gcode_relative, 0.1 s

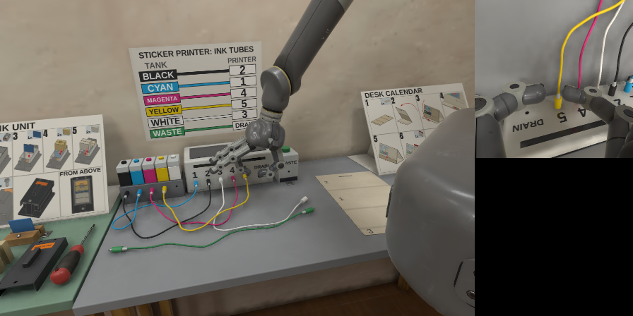R 597 -186 74, 24 15 -96, 61 75 27, 19, tips 0 -22 157, 30 125 157, 0 20 160, -30 125 156. Base. Camera 122 332 405, 67 -64 -36, -71 -71 -6

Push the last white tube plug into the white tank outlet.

G91 G1 X-24.6 Y-1.2 Z3.1 A-0.5 B1.2 C-6.0 S18.9
